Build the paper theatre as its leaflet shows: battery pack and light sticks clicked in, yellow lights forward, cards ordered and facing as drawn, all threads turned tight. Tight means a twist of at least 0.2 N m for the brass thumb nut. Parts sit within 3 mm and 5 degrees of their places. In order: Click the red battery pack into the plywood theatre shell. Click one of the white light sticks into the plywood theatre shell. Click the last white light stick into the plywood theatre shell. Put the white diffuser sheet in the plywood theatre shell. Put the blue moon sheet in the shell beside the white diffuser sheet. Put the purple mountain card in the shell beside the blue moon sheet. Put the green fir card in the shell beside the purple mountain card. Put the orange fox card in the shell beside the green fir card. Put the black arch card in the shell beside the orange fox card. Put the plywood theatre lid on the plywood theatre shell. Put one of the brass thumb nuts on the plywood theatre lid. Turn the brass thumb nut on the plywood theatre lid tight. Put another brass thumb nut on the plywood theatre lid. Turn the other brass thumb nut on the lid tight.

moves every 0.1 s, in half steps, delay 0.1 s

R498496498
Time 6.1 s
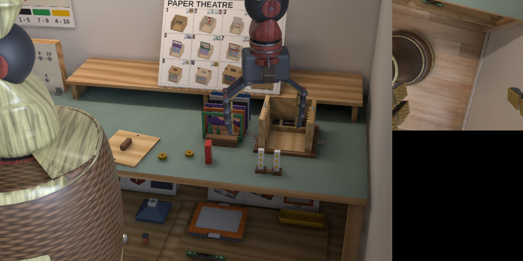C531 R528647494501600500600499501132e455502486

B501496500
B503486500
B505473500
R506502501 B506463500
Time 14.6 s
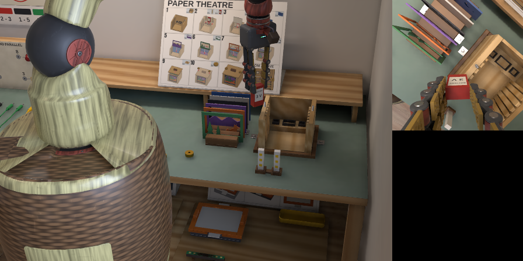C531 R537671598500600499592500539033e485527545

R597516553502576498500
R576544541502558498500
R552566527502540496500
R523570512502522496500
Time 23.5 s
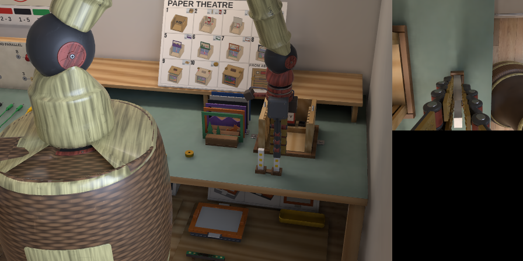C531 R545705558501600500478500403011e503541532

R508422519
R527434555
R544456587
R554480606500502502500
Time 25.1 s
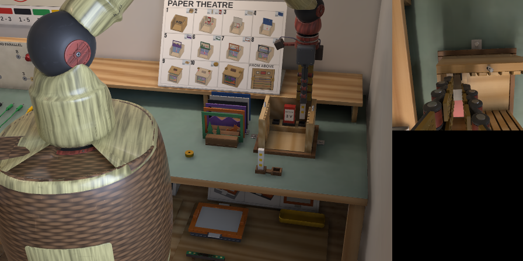C531 R571691610501600500476500403011e506559553

hold
R500506498
R500514498
R498518498
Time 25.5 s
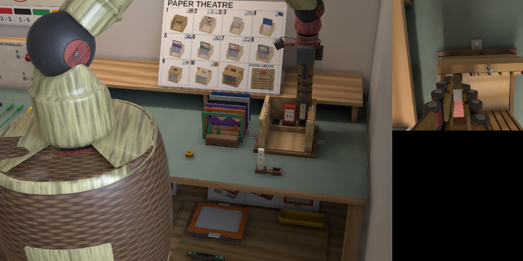C531 R571692610501600500476500403011e506560553

R498514498
R498510498
R498510498
R498514498
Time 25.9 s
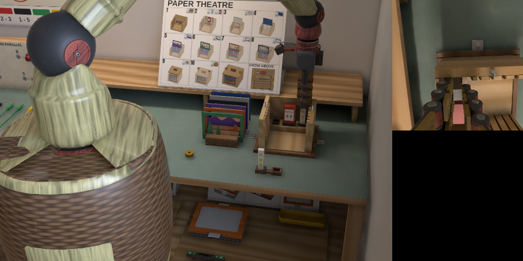C531 R571696610501600500476500403011e507563554

R498516498
R498518498
R496520498
hold
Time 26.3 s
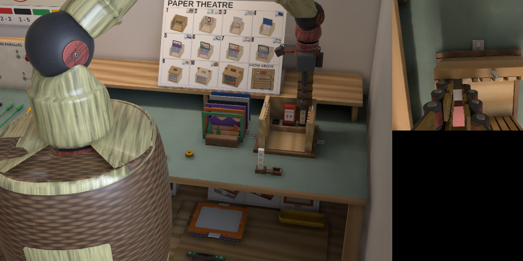C531 R571698610501600500476500403011e507565554

R496512498
R496508498
R496502498
R496498498
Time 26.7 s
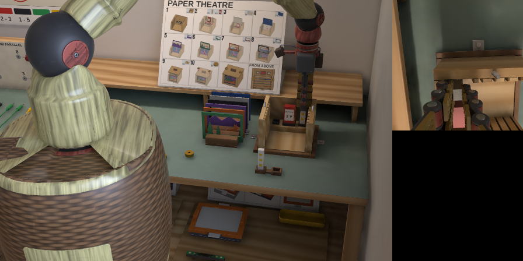C531 R571698610501600499476500403011e507566554

R496494498
hold
hold
R498494498500500500510
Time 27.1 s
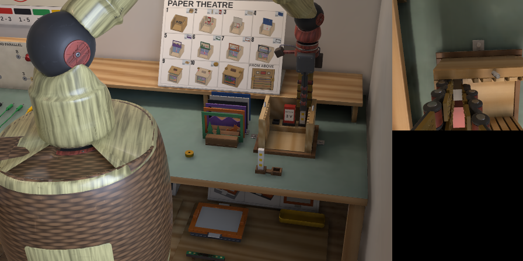C531 R571698610501600500476500403011e507564554

R498494498500500500506
hold
hold
hold
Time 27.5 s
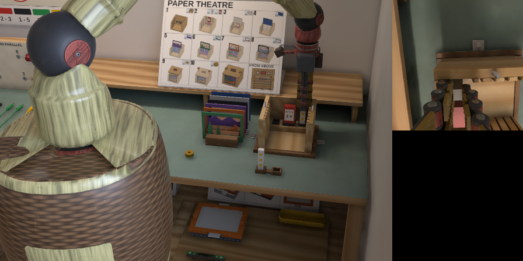C531 R571698610501600499476500403011e507564554

hold
hold
hold
R498490500
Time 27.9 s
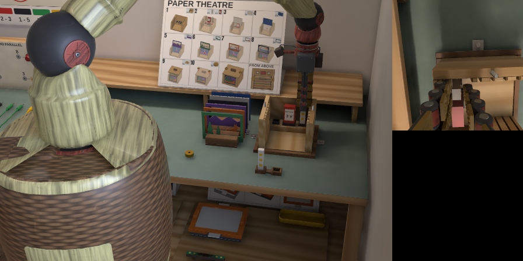C531 R571697609501600500476500403017e507564554

R498476498
R494450495
R491422489
R473426465
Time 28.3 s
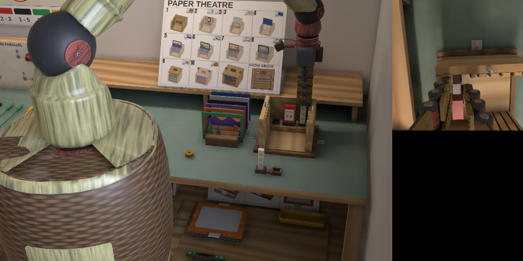C531 R571693610501600500476500403017e506560553

R446460431
R425496404
R421514398
R421524398500500502500
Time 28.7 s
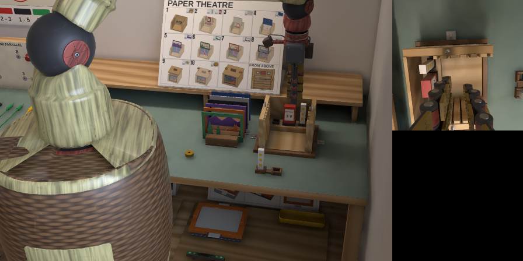C531 R559684594502600500476501403017e500543546

R421528400
R423526402
R427524407
R437522420
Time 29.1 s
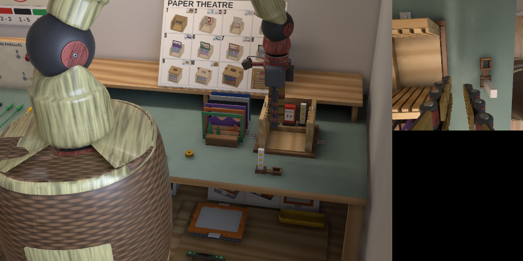C531 R543691573501600501476501403017e496534537

R450524437
R468524459500500502500
R484520480
R495514493
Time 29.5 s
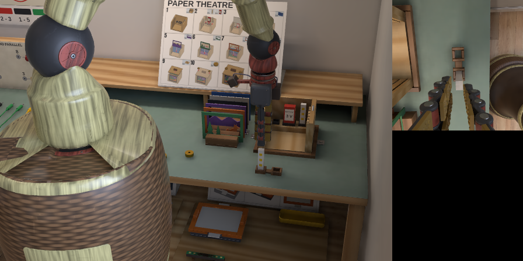C531 R534697561501600501476501403017e495533533

hold
hold
hold
hold
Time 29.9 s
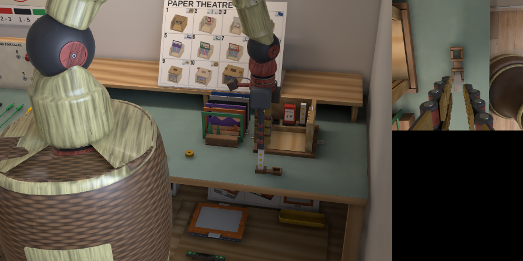C531 R534698561500600501476501403017e496535533

hold
R498504498500500500507
R500514498
R498522498500498500500
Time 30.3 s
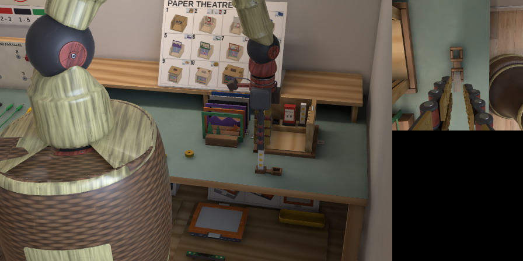C531 R534699561500600500476500403017e496535533

R498526500
R498522500
R498514498
hold
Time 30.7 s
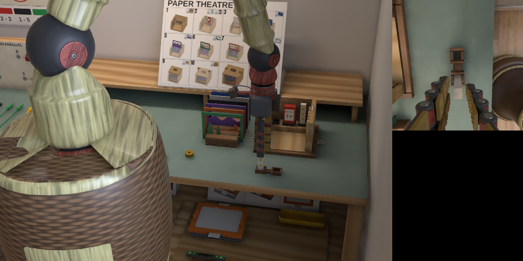C531 R534704561500600500477500403024e498540535

hold
hold
hold
R498496498500500498476
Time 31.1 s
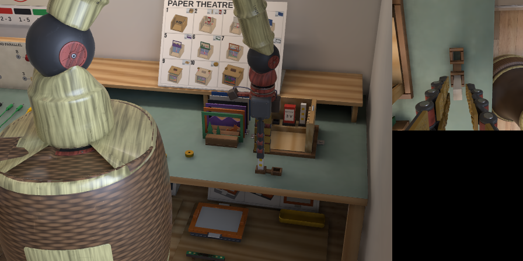C531 R534705561500600500477500403024e498540535

hold
hold
hold
hold
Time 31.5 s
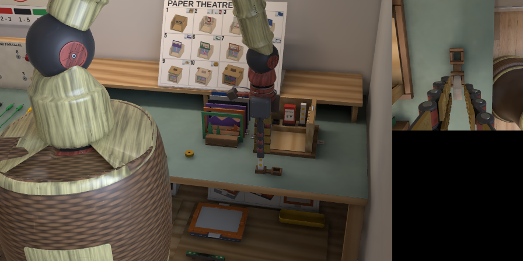C531 R534705561501600500477501403015e498540535

hold
hold
hold
hold
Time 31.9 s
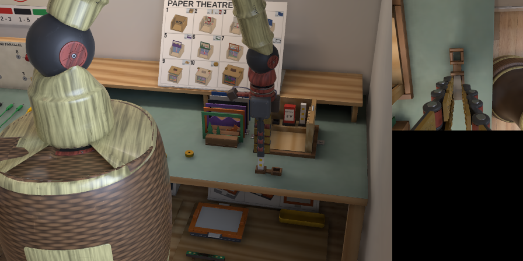C531 R534705561501600500477501403011e498540535

R498486498
R498470498
R498446498
R498426500
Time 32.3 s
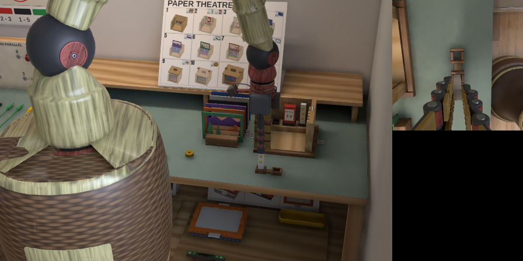C531 R534701561501600500477501403011e497538534

R503404512
R507396529
R517406554
R527426579
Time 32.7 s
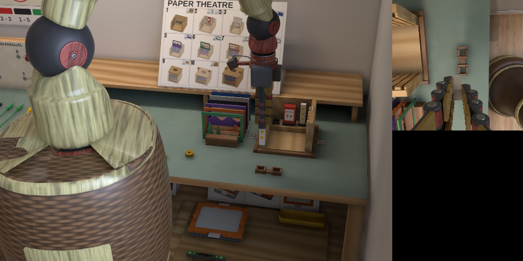C531 R535681565502600501477501403011e490525531

R533452598500502502500
R536472608
R534482610
R534484608
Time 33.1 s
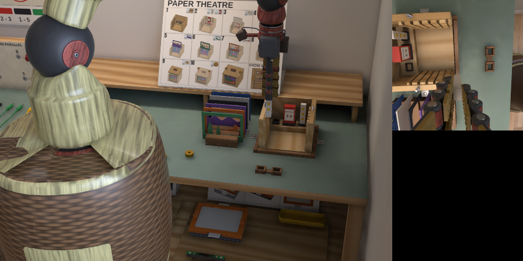C531 R542673587500600500476500403011e488525538

R532500604
R531522597
R523550575
R516568548
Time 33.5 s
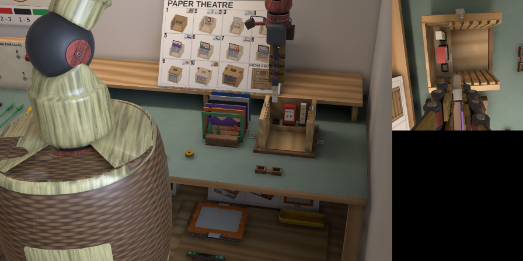C531 R549675609500600500476500403011e492536550

R506568523
R499556506502502498500
R496536498
R496520496
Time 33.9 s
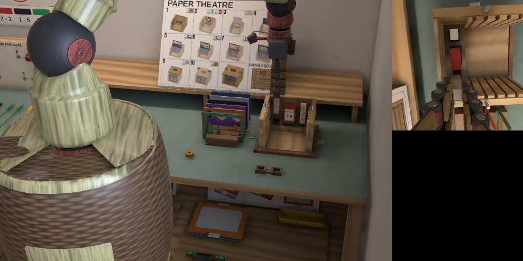C531 R551688615500600500475500403011e496549556

R498506498
hold
hold
hold
R500506498500498500500
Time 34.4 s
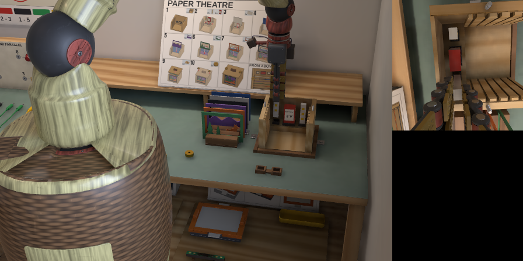C531 R551692615501600500475500403011e496552557

R500514500
R498516500
R498512500502500500500
R498510498
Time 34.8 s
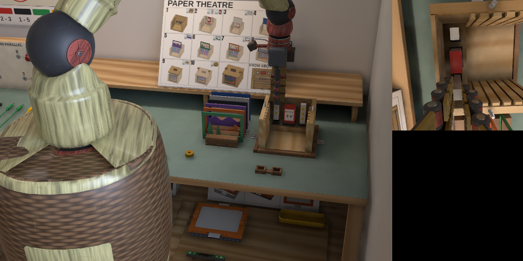C531 R551694615500600500476500403011e497554558

R498510496
R498514498
R498516498
R498518498
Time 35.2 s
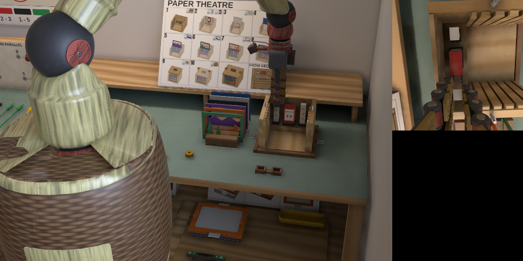C531 R551697615500600501476501403011e498556558

R496520498
hold
hold
R496508498
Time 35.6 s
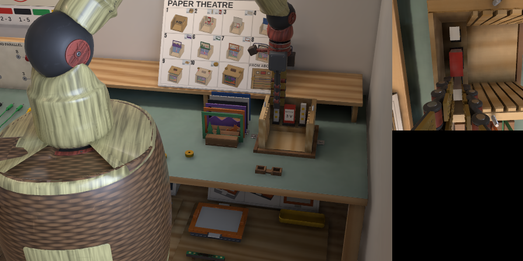C531 R551698615500600500476500403011e498558558

R496502498
R496498498
R496494498
hold
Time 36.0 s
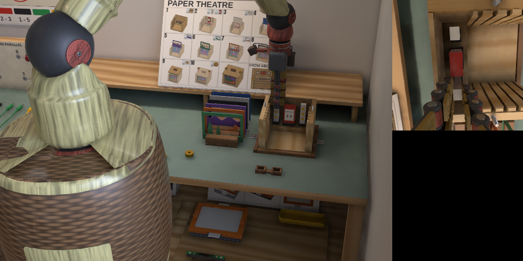C531 R551698615500600500476500403011e498557558

hold
R498494498500500500510
R498494498500500500506
hold
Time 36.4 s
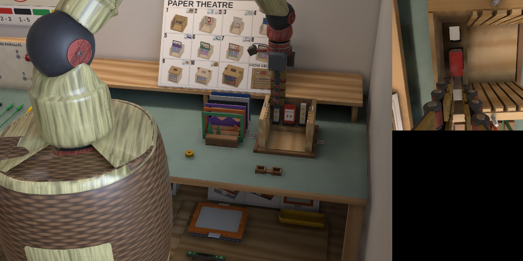C531 R551698615500600500476500403011e497556558

hold
hold
hold
R498490500
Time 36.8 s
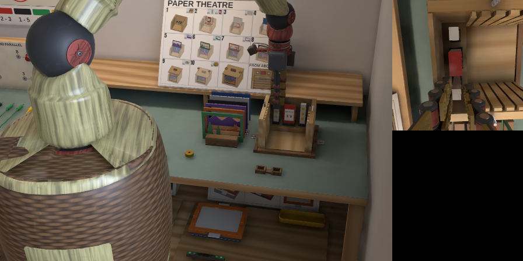C531 R551697615500600500476500403017e497556558

R498478500
R498450500
R496420498
R480404502
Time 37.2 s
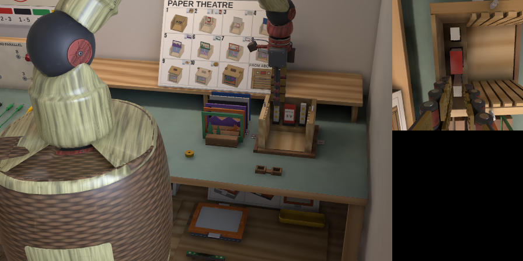C531 R551695615500600500476500403017e496553557

R451404511
R421440525
R398494535
R390538536
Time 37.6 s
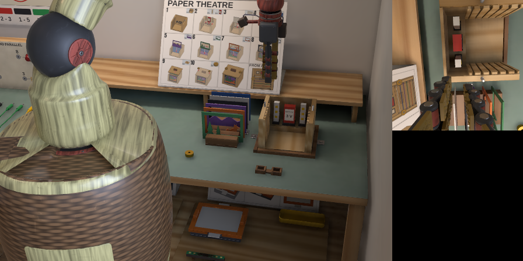C531 R542675618501600501476501403017e488538555

R396552534
R413548528
R432542518502500500500
R455534508
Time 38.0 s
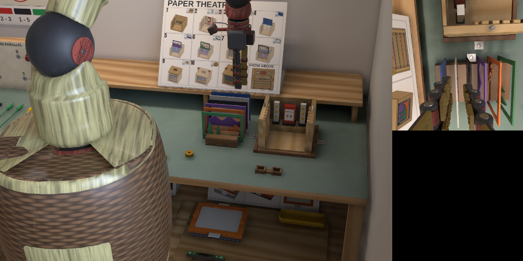C531 R520685626501600500476500403017e479541563

R478524502
R494512501
R498504500
hold
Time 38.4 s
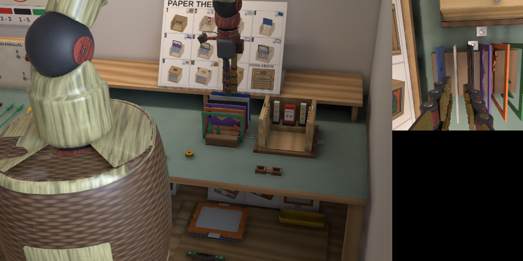C531 R515691627501600501476501403017e477544565

hold
hold
hold
R498508500500500500495
R498522500
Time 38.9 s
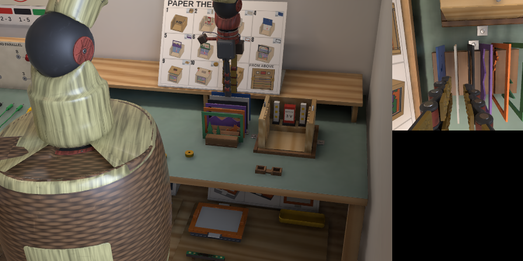C531 R514692628501600501476501403017e477544565

R498526500
R498518500500500498500
R498506498
hold
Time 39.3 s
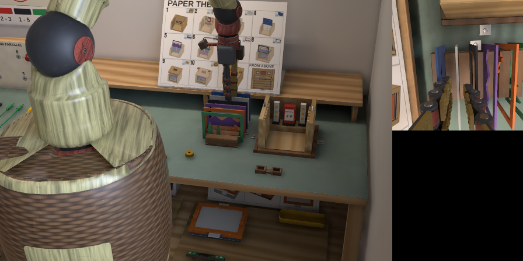C531 R514697628501600500476501403016e478548567

hold
hold
hold
hold
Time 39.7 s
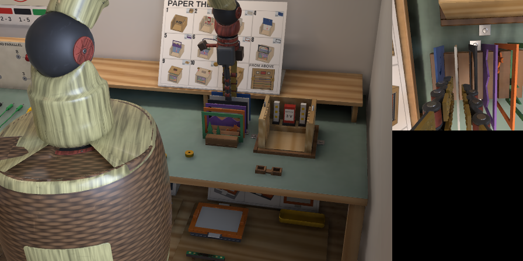C531 R514697628501600501476501403012e478548567

R498496498500500500488
hold
R498496498
hold
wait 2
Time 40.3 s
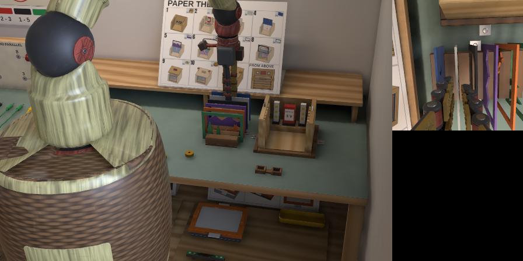C531 R514697628501600500476501403009e478549567

hold
hold
hold
hold
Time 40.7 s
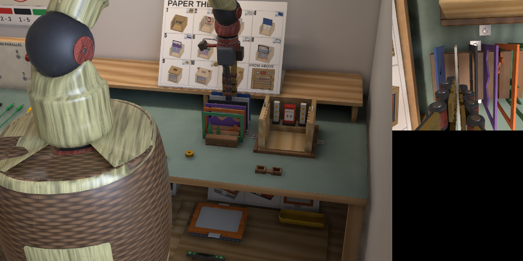C531 R514697628501600500476501403002e478549567

R498488498
R498476498
R498450498
R498422498
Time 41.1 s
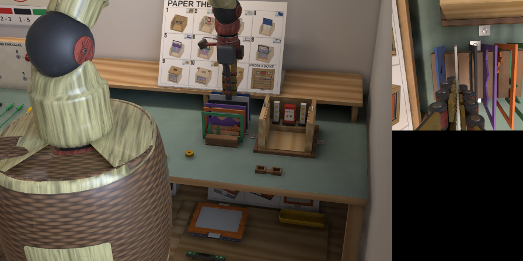C531 R515695628501600501476501403002e477547567

R509398493
R528386483
R555396469
R583420456
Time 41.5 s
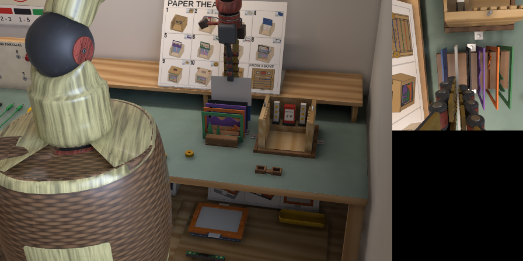C531 R517676626502600501476502403002e475534560

R600448445
R608466442
R606476442
R600480443
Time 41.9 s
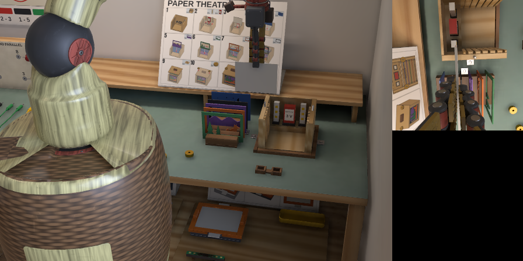C531 R535664618501600501476501403002e484530551

R585492452
R560514463
R534528477
R515524491
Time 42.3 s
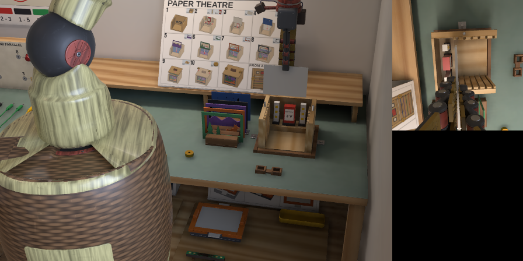C531 R556662607500600500476501403002e493533546

R500514496
R496502498
hold
hold
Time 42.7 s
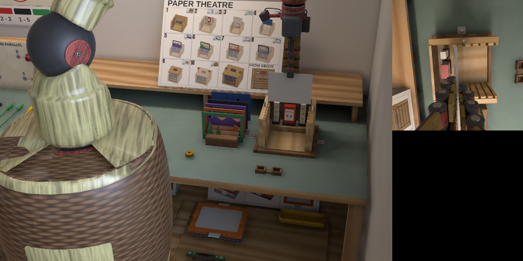C531 R559668605501600500476500403002e495536547

hold
R498500500
R498504500
R498506498
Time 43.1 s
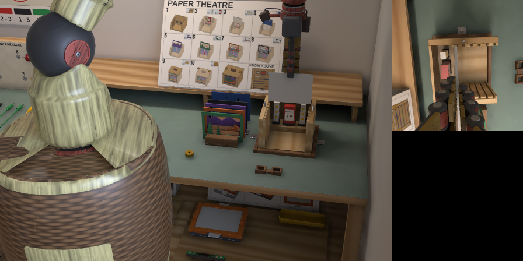C531 R559668605501600500476501403002e495536547

R498508498
R498510498
R498510498
R498510498
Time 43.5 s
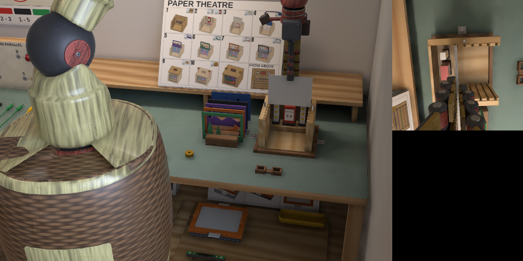C531 R559671605501600500476500403002e496538547

R498514498
R498524498
R498534498
R498546498
